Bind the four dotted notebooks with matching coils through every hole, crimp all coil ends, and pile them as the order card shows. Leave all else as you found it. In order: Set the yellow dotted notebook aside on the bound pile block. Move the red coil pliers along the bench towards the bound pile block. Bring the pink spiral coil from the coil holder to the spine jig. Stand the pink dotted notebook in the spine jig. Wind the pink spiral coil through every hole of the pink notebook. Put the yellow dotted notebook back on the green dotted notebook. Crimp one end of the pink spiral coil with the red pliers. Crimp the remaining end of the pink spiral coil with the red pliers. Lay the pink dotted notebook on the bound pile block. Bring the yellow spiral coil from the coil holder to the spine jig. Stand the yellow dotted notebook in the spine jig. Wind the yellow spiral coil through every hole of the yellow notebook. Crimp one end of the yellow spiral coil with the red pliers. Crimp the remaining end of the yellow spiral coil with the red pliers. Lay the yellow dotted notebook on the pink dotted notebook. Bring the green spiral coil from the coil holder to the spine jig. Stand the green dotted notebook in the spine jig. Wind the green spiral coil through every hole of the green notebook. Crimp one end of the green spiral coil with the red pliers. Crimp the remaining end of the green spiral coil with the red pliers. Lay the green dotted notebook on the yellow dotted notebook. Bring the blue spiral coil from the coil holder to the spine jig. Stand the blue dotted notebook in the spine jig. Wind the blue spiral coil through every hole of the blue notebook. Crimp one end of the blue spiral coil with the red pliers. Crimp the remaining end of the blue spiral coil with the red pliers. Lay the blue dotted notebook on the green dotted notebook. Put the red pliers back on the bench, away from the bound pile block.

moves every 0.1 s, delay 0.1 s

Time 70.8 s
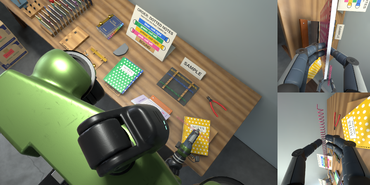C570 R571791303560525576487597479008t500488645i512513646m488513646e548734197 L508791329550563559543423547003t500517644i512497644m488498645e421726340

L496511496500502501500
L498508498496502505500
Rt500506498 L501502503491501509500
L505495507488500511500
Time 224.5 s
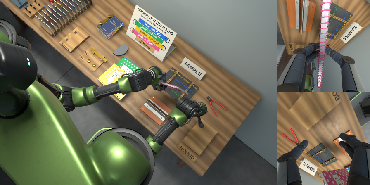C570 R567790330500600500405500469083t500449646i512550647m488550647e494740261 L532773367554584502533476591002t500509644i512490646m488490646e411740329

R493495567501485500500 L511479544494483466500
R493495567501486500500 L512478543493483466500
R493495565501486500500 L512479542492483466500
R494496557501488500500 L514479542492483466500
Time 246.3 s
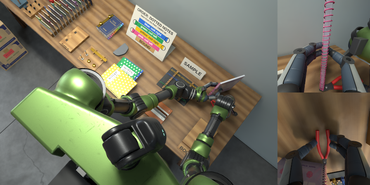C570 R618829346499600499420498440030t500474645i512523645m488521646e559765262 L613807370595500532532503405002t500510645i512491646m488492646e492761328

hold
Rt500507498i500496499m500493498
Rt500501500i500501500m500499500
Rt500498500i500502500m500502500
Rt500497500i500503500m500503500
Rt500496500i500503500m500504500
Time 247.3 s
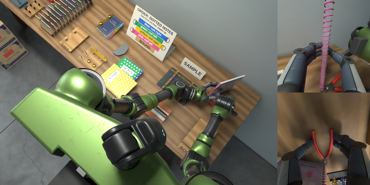C570 R618829346499600499420498440069t500455645i512541646m488541646e559765262 L613807370595500532532503405002t500510645i512491646m488491646e492761328

Rt500487500i500512500
Rt500501500i500500501m500503500
Rt500507501i500495501
hold
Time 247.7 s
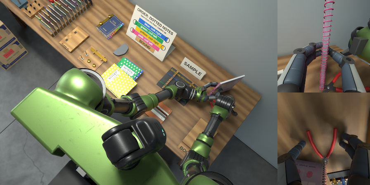C570 R618829346499600499420498440088t500445645i512552647m488550646e559765262 L613807370595500532532503405002t500510645i512491646m488491646e493761328

hold
Rt500502500
Ri500499500
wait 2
L499490499
L498483499
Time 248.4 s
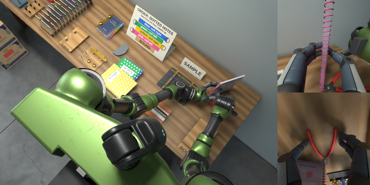C570 R618829346499600499420498440084t500449645i512550647m488550646e559765262 L613807370595500532532503405002t500510645i512491646m488491646e492761328

L498483499
hold
hold
hold
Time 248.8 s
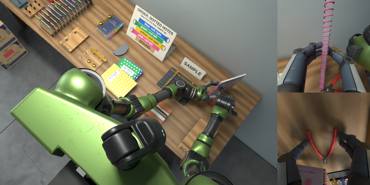C570 R618829346499600499420498440084t500449645i512550647m488550646e559765262 L613803369595500532532503405002t500510645i512491646m488491646e489763327

hold
hold
hold
R499485499 L495487504m500517492
R500472497t500505500i500496500m500495500 L490476508502501500500
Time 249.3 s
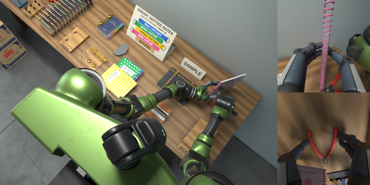C570 R618829346499600499420498440084t500449645i512550647m488550646e559765262 L613803370595500532532503405002t500510645i512491646m488491646e489763326

R501463486501503500500t500513500i500489500m500488500 L483473501508506500500
R502464471502506500500i500488500m500488500 L477478489517513501500
R504470453502510500500t500512500i500488500m500488500 L474489475523518502500
R505477441502512500500t500512500i500488500m500488500 L474496468527520502500
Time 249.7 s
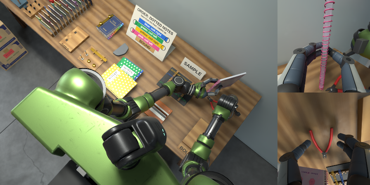C570 R619818340499600500418499443062t500460645i512541647m488539646e556767256 L608795369597498524524514404002t500510645i512491646m488491646e482766324

R506481434501514501500t500512500i500488500m500488500 L475500464528521503500
R505483432501514501500t500511500i500488500m500488500 L476501464529522502500
R505482432500514501500t500501500i500499500m500499500 L476501464529522503500
R503482432500514501500t500501500i500499500m500499500 L476501463529522502500
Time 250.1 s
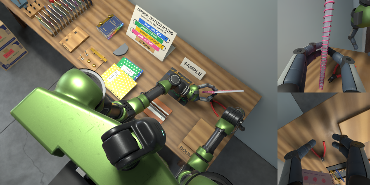C570 R621812319498600503410499457036t500473645i512527647m488526646e549770243 L600795357600497499500545411002t500510645i512491646m488491646e477767321

R503482432499515501500t500501500i500499500m500499500 L476501463529522503500
R502482432498515501500 L476501463528522503500
R502481432497516500500 L477500463528521503500
R501480433497516500500t500502500i500496500m500497500 L477501462528521503500
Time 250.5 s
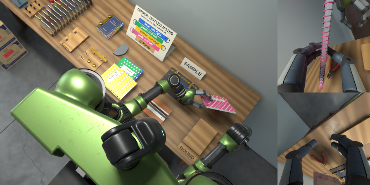C570 R622806296497600503404498473035t500474645i512527647m488526646e542771235 L592796344596505474478571433002t500510645i512491646m488491646e473769318

R501480433497516500500t500501500i500499500m500499500 L478501462529521503500
R501480433498516500500t500501500i500499500 L478501461529522503500
R502480433498517499500t500501500i500499500m500499500 L479501461529522503500
R503480434498517499500 L480502460528522504500
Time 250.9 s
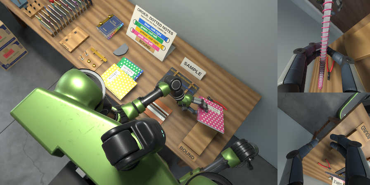C570 R623799274498600501400498491032t500475645i512525647m488524646e534770231 L584797331587521456463587468002t500510645i512491646m488491646e469770314

R503482442499515498500 L481503460528522504500
R503485453499513498500i500499500 L481503459528522505500
R501491471 L482504458528522505500
R500495485 L483504459527521505500
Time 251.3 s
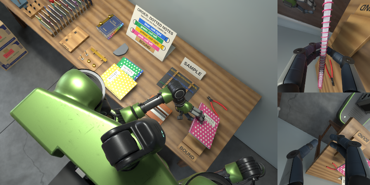C570 R624794255500600501400500508030t500476645i512524647m488523646e530770231 L578799317573542445455589508002t500510645i512491646m488491646e467770310

L485505463523518504500
L488504470518515503500
L492502481511510502500
hold
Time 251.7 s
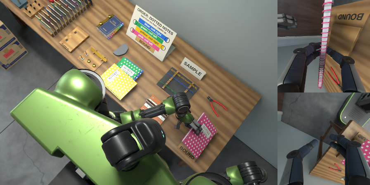C570 R625793253500600500401500510030t500476645i512523647m488523646e530770231 L573801305559560445455580539002t500510645i512491646m488491646e466770308

hold
hold
hold
hold
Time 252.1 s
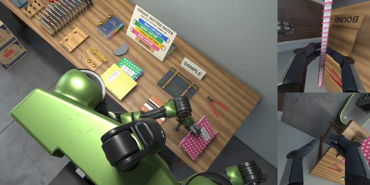C570 R625793253500600500401500510030t500476645i512523647m488523646e530770231 L573801304557562445456579543002t500510645i512491646m488491646e466770308

hold
L504507507500499500500
L508516514
L511524521500498499500
L509528523500498499500
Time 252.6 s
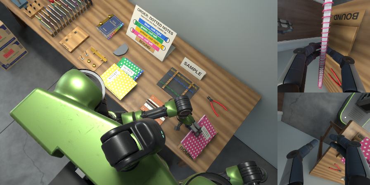C570 R625793253500600500401500510030t500476645i512523647m488523646e530770231 L575806307557562446455579542002t500510645i512491646m488491646e468770309

L502531521
L494533518
L489534513
L489532510t500484492i500513494m500514494
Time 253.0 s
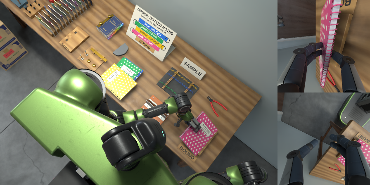C570 R625793253500600500401500510030t500476645i512523647m488523646e530770231 L575816314558561446456579542003t500511646i512492645m488491646e468770310

L492522505t500493497i500504499m500504499
R499500500 L495512503501499501500t500499499i500498501m500498501
Lt500499499i500496501m500496501
Lt500500499i500496501m500496501
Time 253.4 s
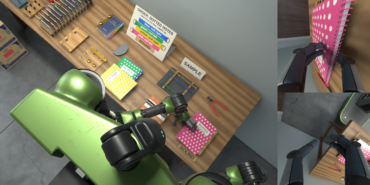C570 R625793253500600500401500510030t500476645i512523647m488523646e530770231 L573822315559561447455579541008t500514646i512490645m488489646e467770309

L499499499t500502499i500496500m500496500
Lt500506499i500492501m500492500
Lt500506499i500492501m500492500
Lt500506499i500495500m500495500
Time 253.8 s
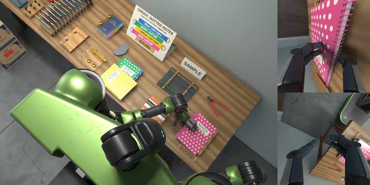C570 R624793253500600500401500510030t500476645i512523647m488523646e530770231 L573822315558562447455579542020t500519645i512483646m488482646e467770309

Li500498500
Lt500502500
hold
hold
L499500500502501502500t500501500i500498500m500498500
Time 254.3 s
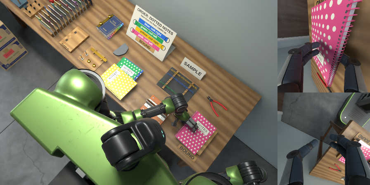C570 R624793253500600500401500510030t500476645i512523647m488523646e530770231 L573822315558562447455579542026t500523645i512481646m488480646e467770309

L499501500505501505500t500504500i500495500m500496500
L500502499508501508500m500496500
L501502497509500510500t500506500i500494500m500494500
L503502496510500511500t500505500
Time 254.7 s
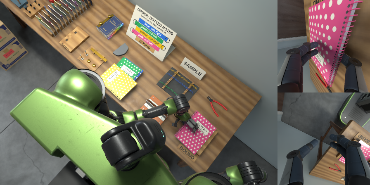C570 R624793253500600500401500510030t500476645i512523647m488523646e530770231 L573823315553569451449572547034t500528645i512476646m488476646e470770310

L504502495511500511500t500506500i500495500m500494500
L504502495511500512500t500506500i500495500m500495500
L504503495511500512500t500506500i500494500m500494500
L504503495511500512500t500506500i500495500
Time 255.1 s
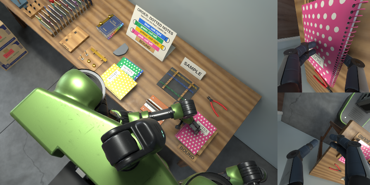C570 R625793253500600500401500510030t500476645i512523647m488523646e530770231 L574824314543581460441558555048t500535645i512470646m488470647e476769310

L503504496510500510500
L497503502507500507500t500502500
L490502508
L485502513t500500501m500501500
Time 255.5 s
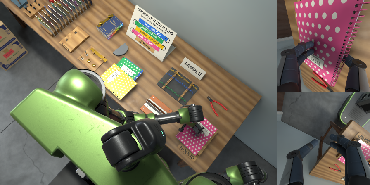C570 R625793253500600500401500510030t500476645i512523647m488523646e530770231 L574825314535588468436548560055t500537645i512465646m488465647e481768310

L483501516t500500501i500502500
L482500516t500500501m500502500
L483499515m500501500
L487493511
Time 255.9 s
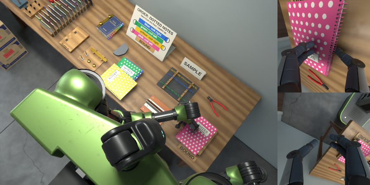C570 R624793253500600500401500510030t500476645i512523647m488523646e530770231 L569826319535588468435547560051t500535646i512467646m488467647e476769310

L492489507t500501500
L496489503t500499500
hold
hold
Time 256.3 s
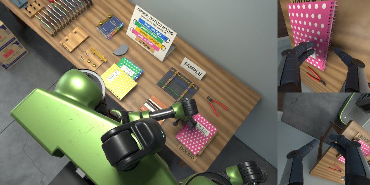C570 R625793253500600500401500510030t500476645i512523647m488523646e530770231 L567823321535588468435547560051t500535646i512467646m488467647e475769310

hold
L499499500
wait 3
L503499497
L508499494
L512498491
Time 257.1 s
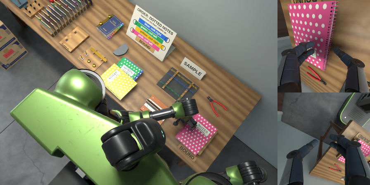C570 R624793253500600500401500510030t500476645i512523647m488523646e530770231 L568822320535588468435547560051t500535646i512467646m488467647e476769310

L512498489
L512498488
L511498488
L507498491t500499499
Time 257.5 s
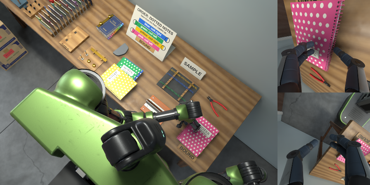C570 R625793253500600500401500510030t500476645i512523647m488523646e530770231 L573822317534588468435547560051t500535646i512467646m488467647e480768310

hold
Lt500498499
hold
hold
R494501513500498500500t500504500i500495500m500496500 L494490505t500499500
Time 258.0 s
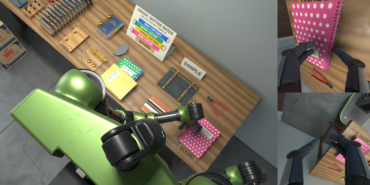C570 R625793253500600500401500510030t500476645i512523647m488523646e530770231 L574822316535588468435547560050t500534645i512467646m488467647e481768310

R489504528500495500500 L489479510500499500500t500500501i500504500m500504500
R483506546500491501500t500505500i500495500m500495500 L482467514500495498500i500510500m500505500
R480508556500488501500t500501500i500499500m500499500 L475462516500489496500t500501500i500505500m500505500
R478508562500487501500t500501500i500499500m500499500 L464468517500481493500t500501500i500505500m500505500
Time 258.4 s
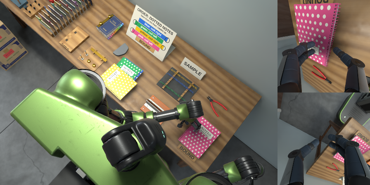C570 R621795263499600500400499504021t500480645i512519647m488519646e531770229 L570815319536588469434548558046t500534646i512472647m488470647e476769310

R476509564500487501500i500499500 L454478519500474490500i500503500m500505500
R476509564500487501500t500501500 L446486520500469489500t500499500i500501500m500501500
R476510564500486501500 L443488521500467488500t500492499i500504499m500504499
R477510564500486501500t500501500i500499500m500498500 L442488521500466489500t500497500i500502500m500502500
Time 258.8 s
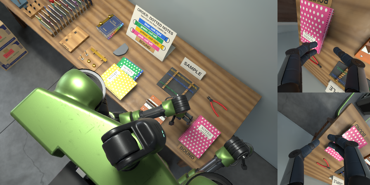C570 R614798284499600499401498488020t500481645i512518647m488519646e536770230 L556807326553583483426555537042t500534646i512475646m488474647e455771306

R477510564501486501500m500499500 L442489521499466489500t500495500
R477509564501487501500i500499500 L443490521499466490500t500496500
R477509563501487501500m500499500 L443492523498466491500
R477509563500487501500 L445494524499465492500t500495500
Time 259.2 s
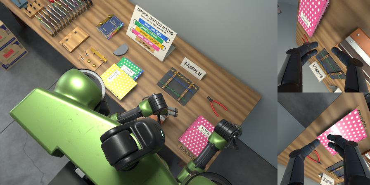C570 R606802306498600498404497473019t500481645i512517647m488518646e543771236 L537803333565576506424565507034t500528645i512477646m488476647e434767296

R477510563500487502500 L447498527499465492500t500493498i500506498m500507498
R477510564500487502500 L450502529499465492500t500498500i500499500m500501500
R478510563501487501500 L453507532499465492500i500499500
R478509564501486501500 L457514536499465493500i500497501m500497501
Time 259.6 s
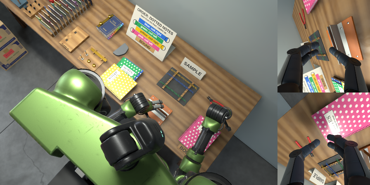C570 R598805327497600497409496459018t500482645i512517647m488517646e548770248 L520803343565570531434572476026t500523645i512479646m488479646e422760283

R478509563501486501500 L462519538500466494500
R477509564500486501500 L471521536500471495500
R477509563500487501500 L479519530501477496500
R478509564501487501500 L488513519501486497500
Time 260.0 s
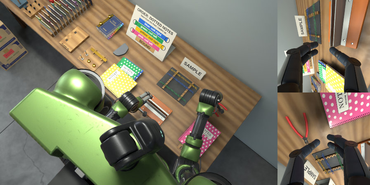C570 R591809349496600496417495445018t500482645i512517647m488517646e551766263 L507809356554566553453575454030t500524645i512477646m488477647e426759273

R478509563501487501500 L494507509
R477509563501487501500
R477509561500487501500
R480507554500488501500
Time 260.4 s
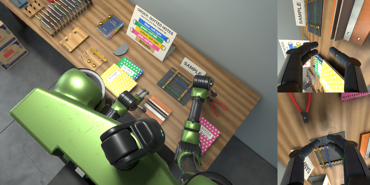C570 R583812370496600495426493433018t500482645i512517647m488517646e552759279 L505811360550564558458577451030t500524645i512477646m488477647e427759272

R484506543501491501500
R491503526501494501500
hold
R499499502501499500500
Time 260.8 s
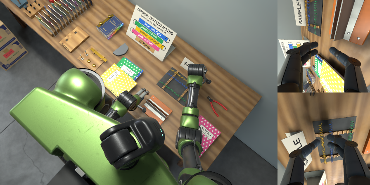C570 R578814384495600494434492426018t500482645i512517647m488517646e553752290 L505811360550564558458577451030t500524645i512477646m488477647e427759272

R500499499
hold
hold
hold
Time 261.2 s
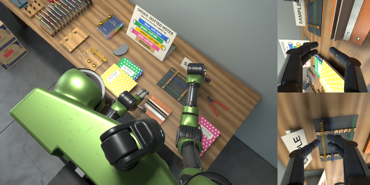C570 R578814385495600495434493425018t500482645i512517647m488517646e553753289 L505811360550564558458577451030t500524645i512477646m488477647e427759272

hold
hold
R501499498 L501500499
hold
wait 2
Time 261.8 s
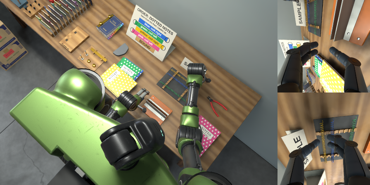C570 R578814384495600495434493425018t500482645i512517647m488517646e553753289 L505811360550564558458577451030t500524645i512477646m488477647e427759272

R494509504
R489519509
R485526513
R485526513
R489523509501500500500
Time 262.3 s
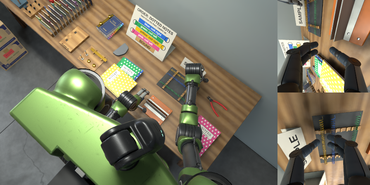C570 R575820388495600495434493425018t500482645i512517647m488517646e552749294 L505811360550564558458577451030t500524645i512477646m488477647e427759272

R493519504
R498512500
hold
hold
